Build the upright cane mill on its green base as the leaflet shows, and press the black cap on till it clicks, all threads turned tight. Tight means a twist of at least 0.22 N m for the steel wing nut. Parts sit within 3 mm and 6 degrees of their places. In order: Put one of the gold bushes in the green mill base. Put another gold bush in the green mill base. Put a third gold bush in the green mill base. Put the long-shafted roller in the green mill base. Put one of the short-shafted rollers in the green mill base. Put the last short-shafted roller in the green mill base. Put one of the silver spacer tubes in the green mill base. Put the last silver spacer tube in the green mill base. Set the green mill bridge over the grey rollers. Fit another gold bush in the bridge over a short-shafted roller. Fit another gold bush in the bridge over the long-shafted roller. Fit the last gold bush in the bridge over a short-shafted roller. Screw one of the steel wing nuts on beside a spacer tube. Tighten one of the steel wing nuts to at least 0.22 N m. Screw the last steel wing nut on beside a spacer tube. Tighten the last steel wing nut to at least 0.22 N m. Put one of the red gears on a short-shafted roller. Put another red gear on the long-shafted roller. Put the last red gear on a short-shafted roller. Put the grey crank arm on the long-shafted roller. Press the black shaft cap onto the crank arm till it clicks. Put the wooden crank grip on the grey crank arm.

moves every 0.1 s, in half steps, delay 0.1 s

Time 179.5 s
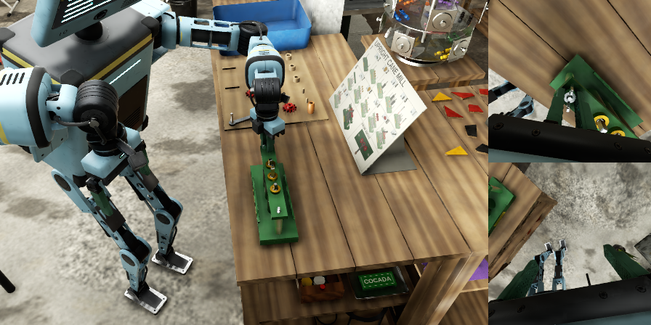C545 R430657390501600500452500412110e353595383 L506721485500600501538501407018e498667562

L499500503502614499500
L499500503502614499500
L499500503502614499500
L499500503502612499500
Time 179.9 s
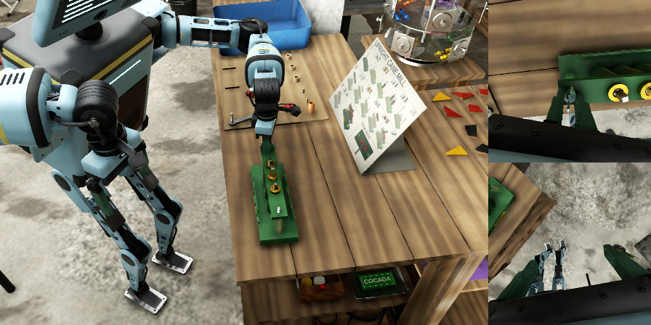C545 R430657390501600500452500412110e353596383 L506721485501600501456501410018e498665562

L501500502503612501500
L501500502503614501500
L501500502502614499500e501486502
L501500502500612500500
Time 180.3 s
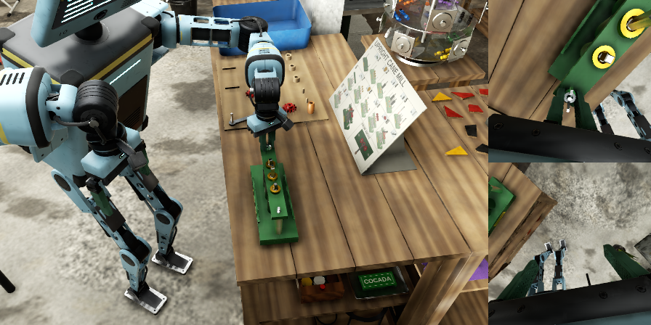C545 R430657390501600500452500412110e353595383 L506721485501600501404501473018e498664562

L501500502500612500500
L501500502502614499500
L501500502502614499500
L501500502500614500500
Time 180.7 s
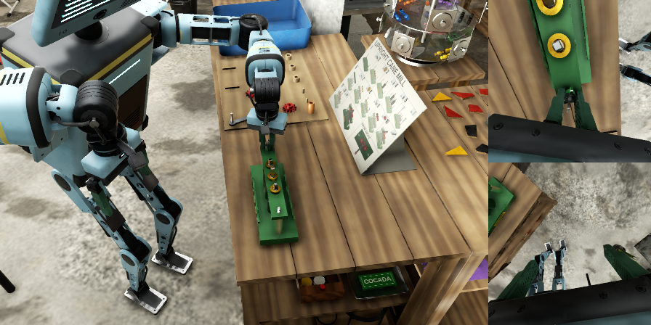C545 R430657390501600500452500412110e353595383 L506721485501600500415500553018e499662562

L502500499500612500500
L502500499502612499500e502488499
L502500499502612499500
L500500500500612500500
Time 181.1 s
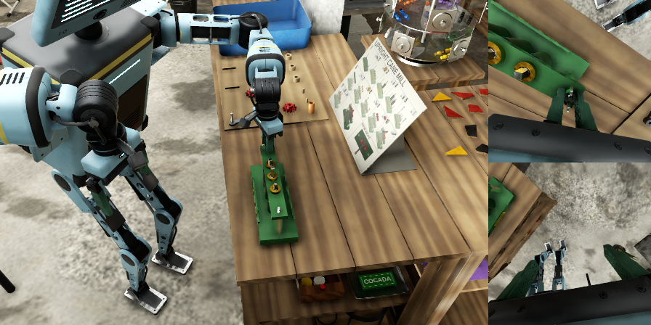C545 R430657390501600500452500412110e353595383 L506721485500600500482500598018e499661562

L500500500500612500500
L500500500500614500500
L500500500500614500500
L499500498502614499500
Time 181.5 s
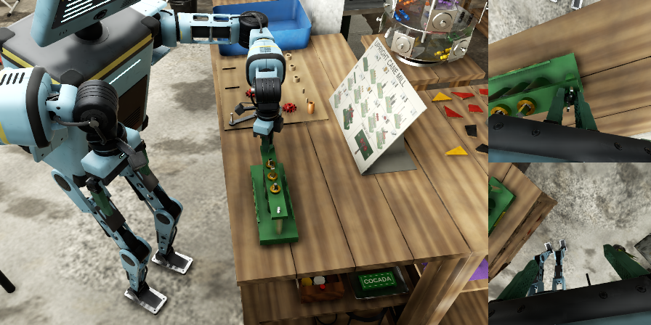C545 R430657390501600500452500412110e353595383 L506721485500600500561500579018e499660562

L499500498502612499500e501490497
L499500498500604500500
L500500500500568500500
hold
